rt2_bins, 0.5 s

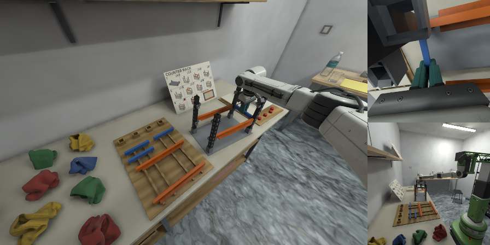R 777 -516 122, -2 -9 -100, 15 98 -10, 11. Base. Head -37 43. Camera 508 145 595, 58 -44 -68, -60 -80 0

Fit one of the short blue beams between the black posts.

0 128 128 125 128 128 128 184 128 128 128 128 128
